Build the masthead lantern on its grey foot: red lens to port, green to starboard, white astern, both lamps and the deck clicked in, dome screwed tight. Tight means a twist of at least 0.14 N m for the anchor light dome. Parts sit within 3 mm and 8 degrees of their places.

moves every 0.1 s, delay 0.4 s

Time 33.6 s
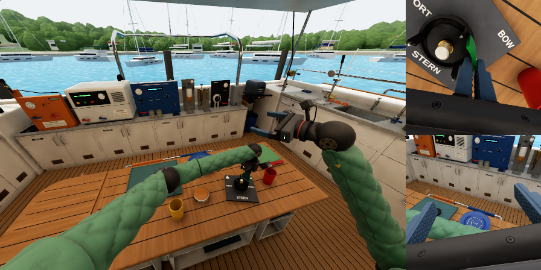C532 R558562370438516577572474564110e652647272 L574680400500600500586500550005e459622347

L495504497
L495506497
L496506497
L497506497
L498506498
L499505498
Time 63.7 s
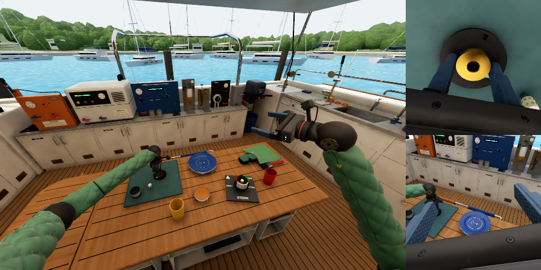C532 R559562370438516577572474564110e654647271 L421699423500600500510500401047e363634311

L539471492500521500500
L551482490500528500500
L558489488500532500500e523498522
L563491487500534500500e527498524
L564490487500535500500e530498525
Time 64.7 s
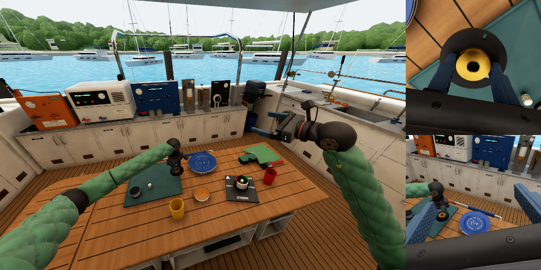C532 R559562370438516577572475564110e654647271 L459680416500600501441500419047e371628322

L562491487500534499500e542494524
L563491487500535500500e545493524
L561492487500534500500e546493523
L563491487500535500500e549491522
L561491488500534499500e549490520
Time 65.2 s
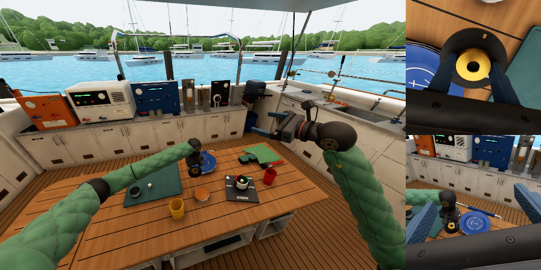C532 R559562370438516577572475564110e653647271 L492676409500600500405500470047e387626334

L562490487500535499500e552489519
L563490486500536500500e555489518
L563490487500535500500e556487516
L561491488500534499500e556487513
L558491488500532499500e554487510
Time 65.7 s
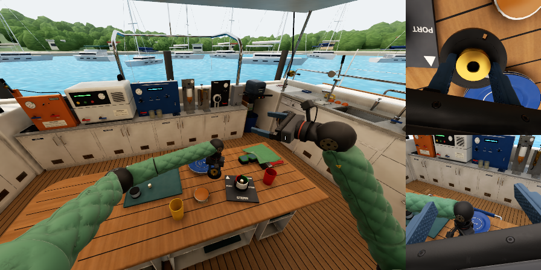C532 R559562370438516577572475564110e653647271 L524673403500600500405500531047e408621345

L551493488500529500500
L538499491500522500500
L527506494500515499500
L513511497500508499500
L506511498
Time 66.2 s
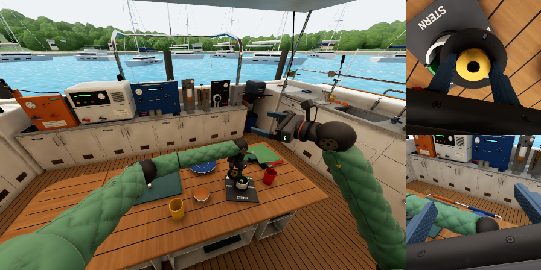C532 R558562370438516577572475564110e652647271 L555669397500600500439500579047e434615352

L500507498501501500500
hold
hold
L499498499
hold
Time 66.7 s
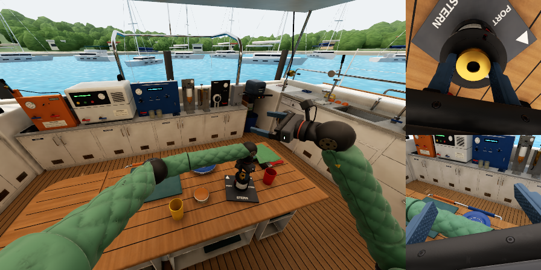C532 R558562370438516577572474564110e652647272 L565674395500600499456500590047e445614352

hold
L498498499
hold
L498498499
hold
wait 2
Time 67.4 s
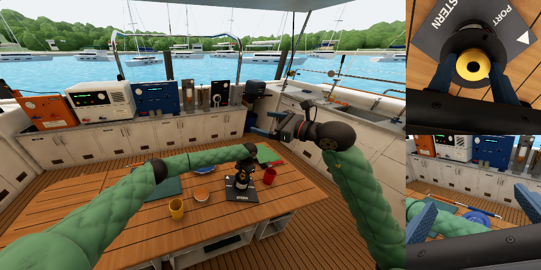C532 R558562370438516577572475564110e652647272 L565674395500600500456500590047e445615352

L499500499
L499502499
L499503499500500499500
L499503499
L499503499
L500502499
L500503499
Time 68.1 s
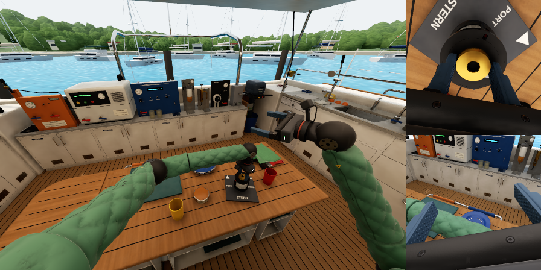C532 R558562370438516577572475564110e652647272 L564675395500600500456500590047e445615352

L499504499
L499506499
L499508499
L499512499
L499514499
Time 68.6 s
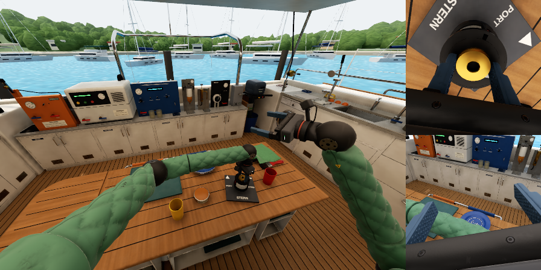C532 R558562370438516577572474564110e652647272 L565678395500600500456500590047e445616351

L499513499
hold
hold
hold
L499506499
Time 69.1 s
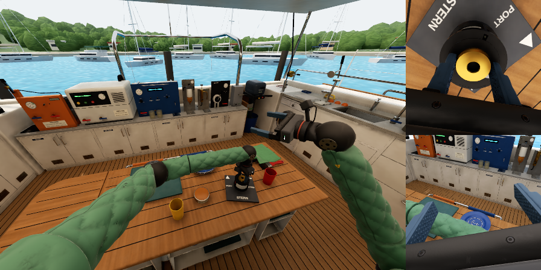C532 R558562371438516577572474564110e653647273 L565679396501600500456500590048e447617352

L499501499e503499500
L499498499e504497501
L499495499
hold
hold
L499497499500500500513
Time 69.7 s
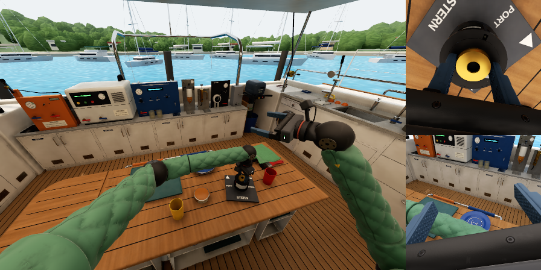C532 R559562371438516577572475564110e652647272 L565679395500600500456500590047e446617352

L499498499
hold
L499499499
hold
hold
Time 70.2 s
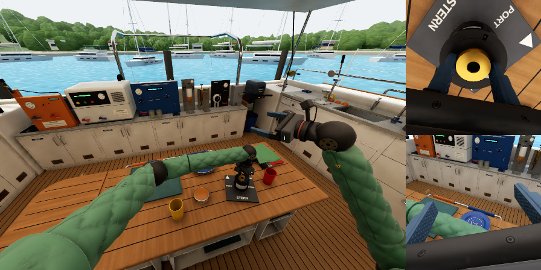C533 R558562370438516577572475564110e652647272 L565679395500600500456500590053e445616351

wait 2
L498492499
L496484499500501500500
L487479499502504500500
L476479498504508501482
L459487497507513503500
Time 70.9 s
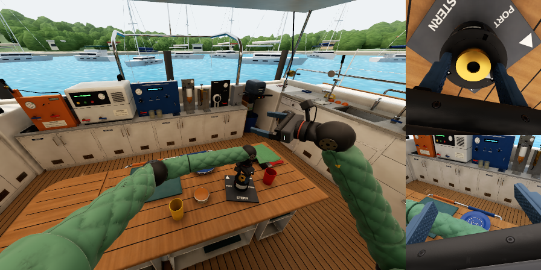C532 R558562370438516577572475564110e652647272 L565679395500600500456500590060e446616351

L445496497508517505500e454488503
L435502498509519506500e446487501
L433502498510520507500e445484499
L432503497510521509500
L430502498509521510500
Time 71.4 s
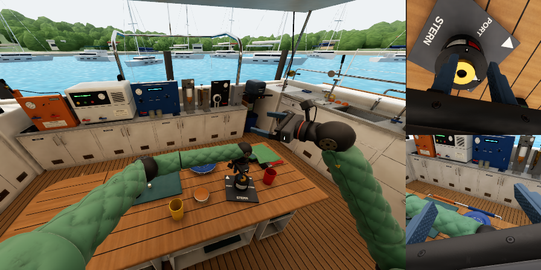C532 R558562370438516577572475564110e652647272 L552671394498600507469492595042e435612353

L430503497509520511500
L430502497509520511500e447478490
L432501497508520512500
L431501498508519513500
L430502497507519514500
